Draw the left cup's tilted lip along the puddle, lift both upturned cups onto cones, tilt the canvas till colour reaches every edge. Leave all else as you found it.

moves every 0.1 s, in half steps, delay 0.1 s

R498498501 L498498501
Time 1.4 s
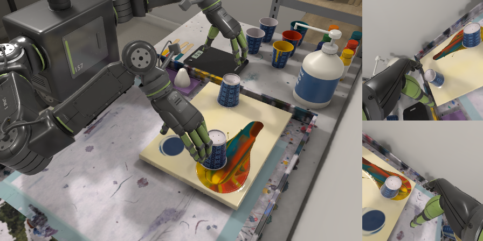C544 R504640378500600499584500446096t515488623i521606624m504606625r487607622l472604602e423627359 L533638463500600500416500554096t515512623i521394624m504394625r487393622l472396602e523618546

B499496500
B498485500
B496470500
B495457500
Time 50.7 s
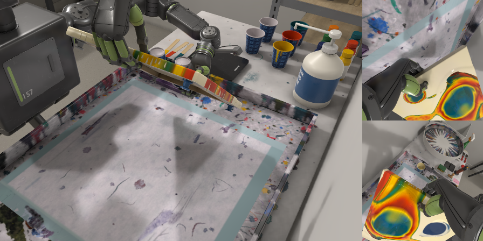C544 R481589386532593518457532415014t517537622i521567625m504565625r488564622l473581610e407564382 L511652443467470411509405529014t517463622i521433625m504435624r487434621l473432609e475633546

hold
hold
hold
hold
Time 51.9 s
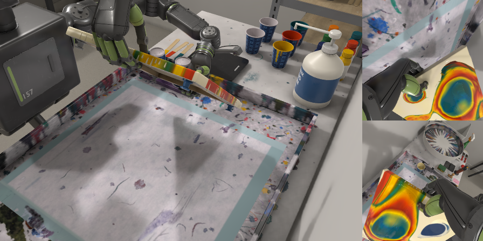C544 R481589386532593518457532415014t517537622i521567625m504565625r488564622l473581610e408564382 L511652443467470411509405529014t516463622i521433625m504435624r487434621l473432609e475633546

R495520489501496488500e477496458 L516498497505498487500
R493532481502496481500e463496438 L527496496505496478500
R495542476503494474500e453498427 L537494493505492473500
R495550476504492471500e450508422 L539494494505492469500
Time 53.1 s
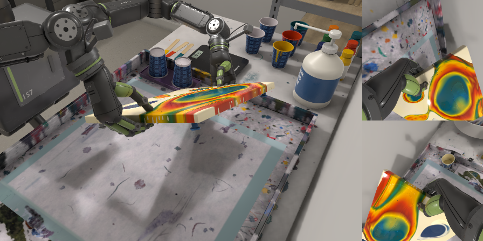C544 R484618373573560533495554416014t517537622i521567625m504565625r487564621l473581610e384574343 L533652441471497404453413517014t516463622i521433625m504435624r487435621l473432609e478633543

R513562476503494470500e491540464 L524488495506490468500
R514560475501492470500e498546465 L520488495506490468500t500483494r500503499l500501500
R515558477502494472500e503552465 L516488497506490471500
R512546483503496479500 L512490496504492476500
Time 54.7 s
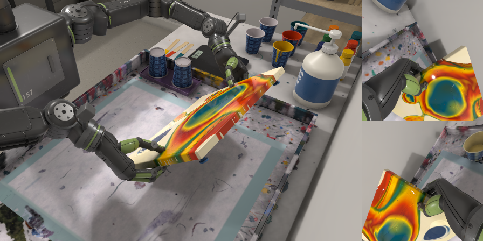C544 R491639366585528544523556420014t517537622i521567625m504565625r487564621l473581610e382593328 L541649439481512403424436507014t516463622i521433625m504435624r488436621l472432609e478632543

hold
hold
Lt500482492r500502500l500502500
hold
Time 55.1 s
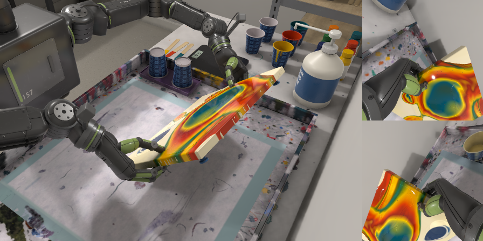C544 R491639366585528544523556420014t517537622i521567625m504565625r487564621l473581610e382593328 L541649439481512402424436507014t516463622i521433625m504435624r488436621l472432609e478632543

hold
hold
hold
hold
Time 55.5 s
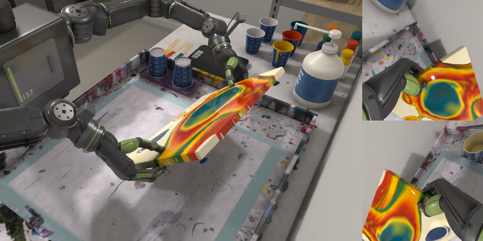C544 R491639366585528544523556420014t517537622i521567625m504565625r487564621l473581610e382593328 L541649439481512403424436507014t516463622i521433625m504435624r488436621l472433609e478632543

hold
hold
hold
hold
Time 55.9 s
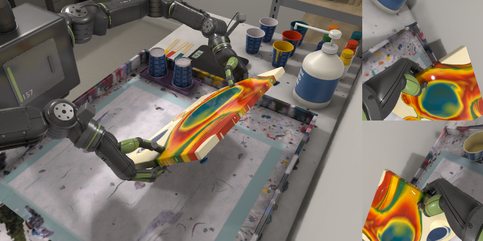C544 R491639366585528544523556420014t517537622i521567625m504565625r487564621l473581610e382593328 L541649439481512403424436507014t516463622i521433625m504435624r488436621l472433609e478632543

hold
hold
hold
hold
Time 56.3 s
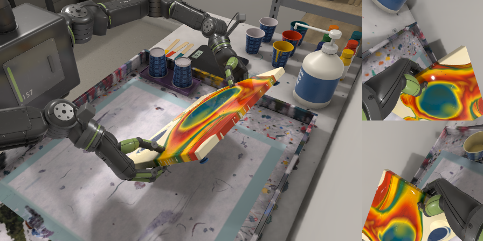C544 R491639366585528544523556420014t517537622i521567625m504565625r487564621l473581610e382593328 L541649439481512403424436507014t516463622i521433625m504435624r488436621l472433609e478632543

Lm501507497r500503499
hold
hold
hold
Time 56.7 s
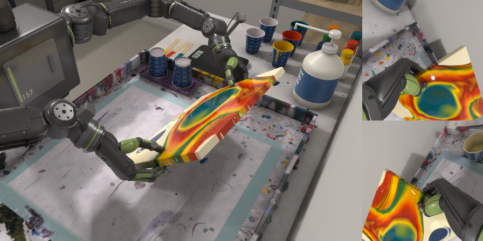C544 R491639366585528544523556420014t517537622i521567625m504565625r487564621l473581610e382593328 L541649439481512403424436507014t516463622i520433625m504435624r487436621l472433609e478632543

hold
hold
hold
hold
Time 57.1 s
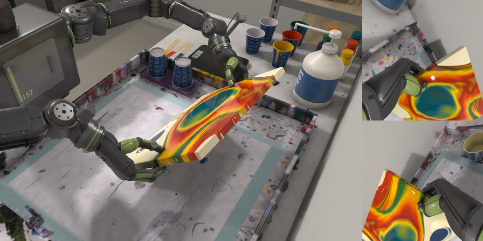C544 R491639366585528544523556420014t517537622i521567625m504565625r487564621l473581610e382593328 L541649439481512403424436507014t516463622i520433625m504435624r487436621l472433609e478632543

hold
Rr501497499
hold
hold
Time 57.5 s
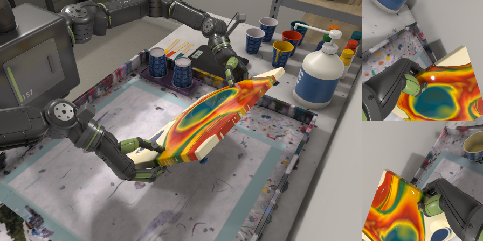C544 R491639366585528544523556420014t517537622i521567625m504565625r488564621l473581610e382593328 L541649439481512403424436507014t516463622i520433625m504435624r487436621l472433609e478632543

hold
hold
hold
hold
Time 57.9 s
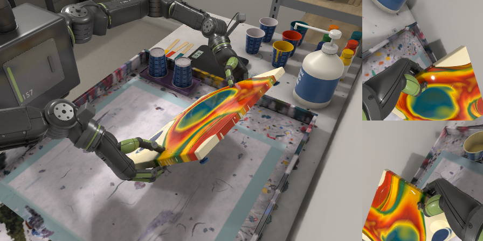C544 R491639366585528544523556420014t517537622i521567625m504565625r488564621l473581610e382593328 L541649439481512403424436507014t516463622i520433625m504435624r487436621l472433609e478632543

hold
hold
hold
hold
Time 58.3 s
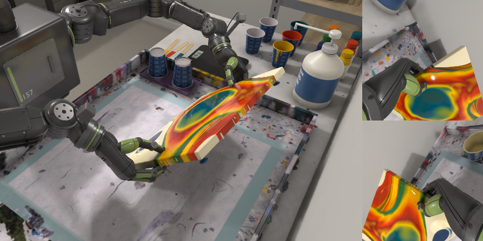C544 R491639366585528544523556420014t517537622i521567625m504565625r488564621l473581610e382593328 L541649439481512403424436507014t516463622i520433625m504435624r487436621l472433609e478632543

Lt499483493i500516495l501502500
hold
hold
hold
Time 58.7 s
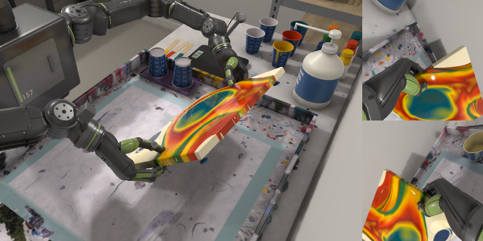C544 R491639366585528544523556420014t517537622i521567625m504565625r488564621l473581610e382593328 L541649439481512403424436507014t516463622i521433625m504435624r487436621l473434609e478632543

hold
hold
hold
hold
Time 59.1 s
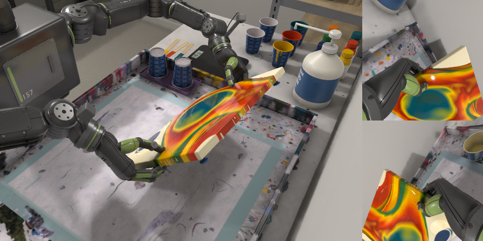C544 R491639366585528544523556420014t517537622i521567625m504565625r488564621l473581610e382593328 L541649439481512402424436507014t516463622i521433625m504435624r487436621l473434609e478632543

hold
R502504499503502505500 L501500502504498505500
R505512497508502512500 L502506504512498510500
R510522497513500518500 L503510505517498516500
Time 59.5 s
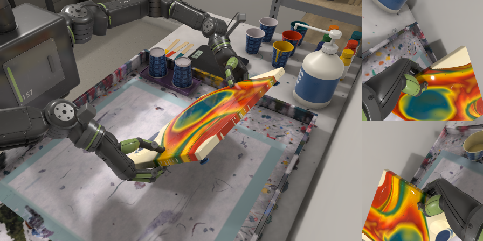C544 R491640366585529544522557421014t517537622i521567625m504565625r488564621l473581610e382593329 L541650440481513403425435506014t516463622i521433625m504435624r487436621l473434609e478632542

R514528497518500522500e522490514 L506512508521498521500
R517532498520500523500e527494514 L508514507522498523500
R517532498521500525500e529502510 L508516507523498524500
R516534497521502525500e532512506 L507516505524500526500
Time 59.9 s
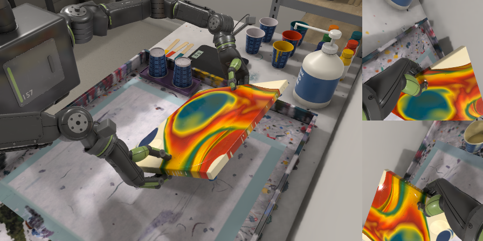C544 R494647366580535549512570430014t517537622i521567625m504565625r488564621l473581610e387592331 L543654441479523405435424495014t516463622i521433625m504435624r487436621l473434609e482632538

R515534499521502525500e533522504 L507516505525500523500
R515536499522500527500e534532501 L507516505525498523500
R513536500521498525500e537538502 L507514505525498523500
R510536502518500522500e532538502 L506516504521500521500
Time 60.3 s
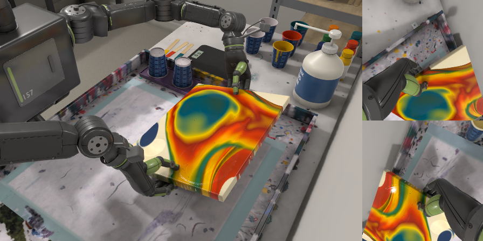C544 R498655366572541556497583444014t517537622i521567625m504565625r488564621l473581610e394597331 L545659443474535410452415481014t516463622i521433625m504435624r487436621l473434609e487631530

R508538503514500520500e531534505 L504520505518500518500
R504538500508500512500m500491496r500498499e524528504 L502528504512498510500
R500540500503500505500e514522502 L500536500506500504500t499487495i500512496m500505498l500501500
R496538500e512518501 L497538499t500495498i500504499m500502499r500501500
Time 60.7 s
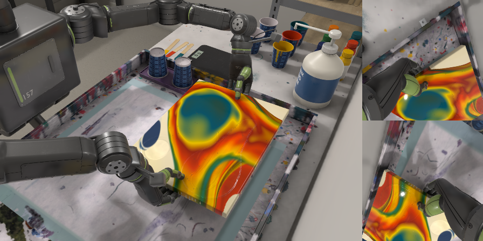C544 R501664366566543561486588454014t517537622i521567625m504565625r488564621l473581610e400605331 L547664444469542414464412470014t516463622i521433625m504435624r487436621l473434609e491631523

R497532499e507512501 L497532499502500499500t500501500i500499500m500499500r500499500l500499500
R497518499e505506502 L497516499506498499500t500503500i500497500m500497500r500496500l500496500
Re504500503 L498504496511498499500t500505500i500496500m500495500r500494500l500495500
L497496495515498499500t499517502i500490500m500489500r500490500l500490500
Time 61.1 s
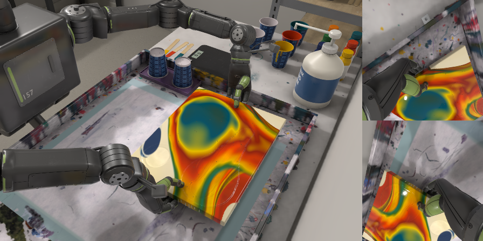C544 R501672367566543562485588454014t517537622i521567625m504565624r488564621l473581610e401608331 L547672444469544415465412468018t516465622i521430625m504433625r487435622l473432609e491633523

L497498495518498500500i500489500m500488500r500489500l500491500
L497498495518498500500i500491500m500492501r500493500l500490499
L498500496518498500500t500506501i500495500m500499501l501493499
Ri500484495r499500500 L498502496518498500500
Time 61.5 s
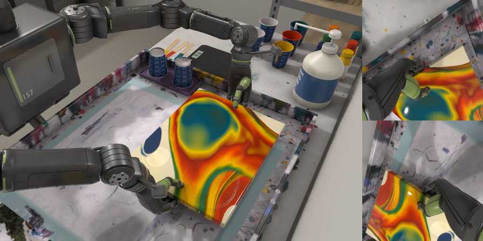C544 R501672366566543561485588454013t517538622i520568625m504564624r488563621l473581610e401608331 L547673443470553421465417457046t515480624i521418625m504421625r487423622l472419609e493631519

L498500496518498500500i500501500l501500500
L498502496519498497500i500502500l500502500
R496496500500498500500 L499504498518498496500i500503500m500502500l500503500
L500504500516498497500i500504500m500501500l500504500
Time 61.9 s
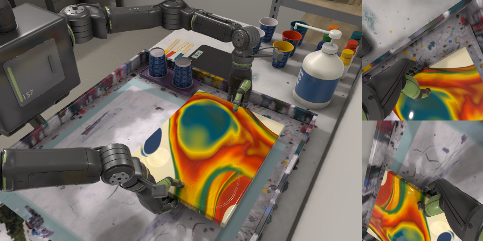C544 R501672366566543561485588454013t517538622i521567625m504564624r487563621l473581610e401608331 L548675443472564428466423446049t515483625i521417625m504422626r487422622l473415608e495629514

R497498499 L501502502513498498500l500505501
L505498511r501501500l500505501
L511494522502500499500i500502500r501502500l500504501
L512480525i500501500m500500499
